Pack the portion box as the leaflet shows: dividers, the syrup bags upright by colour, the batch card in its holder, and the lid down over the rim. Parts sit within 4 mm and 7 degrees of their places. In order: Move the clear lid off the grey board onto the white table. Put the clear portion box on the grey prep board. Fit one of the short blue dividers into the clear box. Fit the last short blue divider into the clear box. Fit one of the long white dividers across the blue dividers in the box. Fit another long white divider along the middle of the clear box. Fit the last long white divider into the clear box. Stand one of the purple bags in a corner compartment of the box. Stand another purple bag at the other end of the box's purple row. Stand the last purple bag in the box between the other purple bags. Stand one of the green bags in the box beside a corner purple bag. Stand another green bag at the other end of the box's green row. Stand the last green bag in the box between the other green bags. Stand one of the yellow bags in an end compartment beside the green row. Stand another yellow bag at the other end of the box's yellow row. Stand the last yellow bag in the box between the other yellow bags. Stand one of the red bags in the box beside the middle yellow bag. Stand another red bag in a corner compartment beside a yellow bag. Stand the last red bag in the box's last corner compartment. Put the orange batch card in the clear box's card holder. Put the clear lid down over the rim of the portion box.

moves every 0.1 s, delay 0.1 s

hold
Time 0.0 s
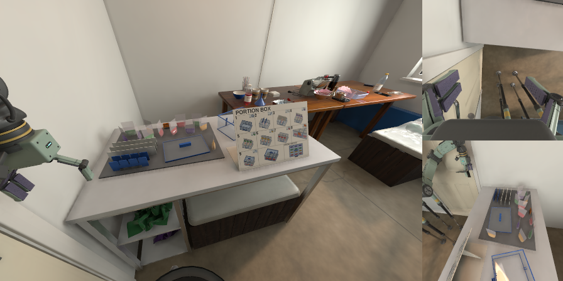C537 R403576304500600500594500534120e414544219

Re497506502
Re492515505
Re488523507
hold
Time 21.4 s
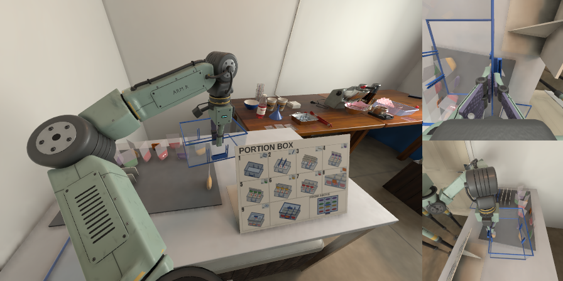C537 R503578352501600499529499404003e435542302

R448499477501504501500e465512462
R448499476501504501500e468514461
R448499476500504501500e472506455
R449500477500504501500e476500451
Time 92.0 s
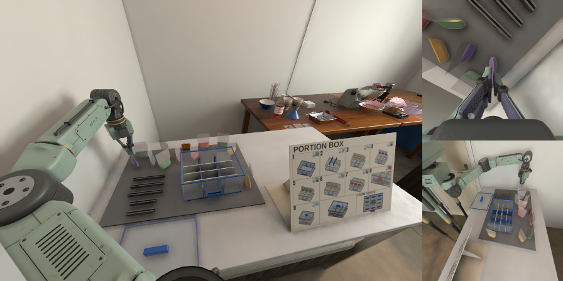C537 R405606374500600500433500426002e414562285

R504450500500486500500
R510449499500484500500e513473505
R523458497500482500500e510474500
R536470495500481500500e505480495
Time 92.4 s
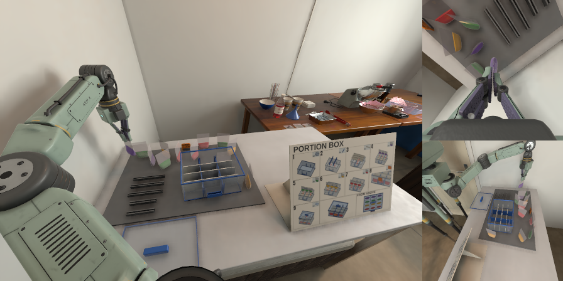C537 R408585373500600500450500413002e419553288

R547484494500483500500e501488493
R552494493500484500500e500492493
R555500493500485500500e501493496
R556501493500485499500e502493498
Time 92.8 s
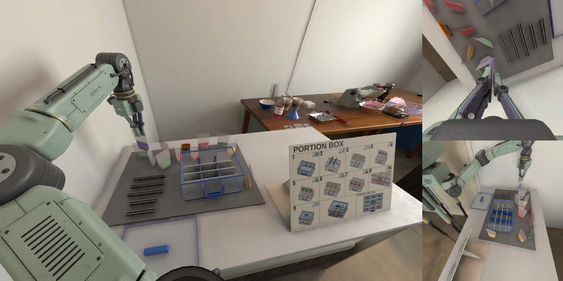C537 R427579371499600501473500404002e420546285

R556500493499485499500e505492501
R555500493499485499500e507492504
R556501493500485499500e508491506
R554500493500485499500e509490506
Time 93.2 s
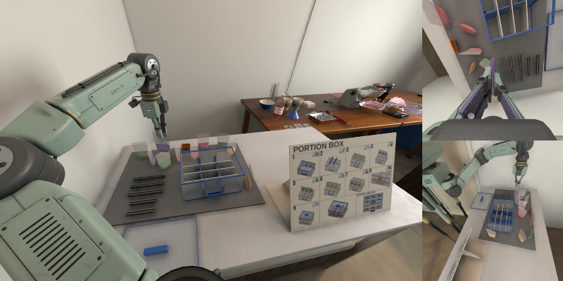C537 R451580368499600500495500400002e422543285

R552500493500486499500
R547500494500487499500e508503515
R535500496500490499500e505507514
R522500498500494499500e504503509
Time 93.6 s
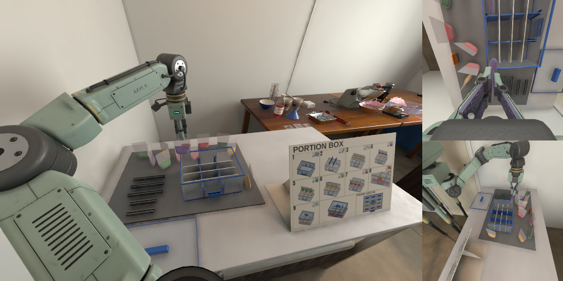C537 R472579365499600501514501401002e426540289

R511500499
R503500499
hold
hold
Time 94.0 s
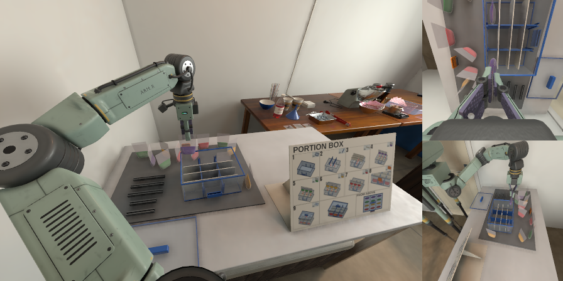C537 R476580364500600501518501402002e427541291

hold
R501499501499499497500
R501499501499499495500
R501499501
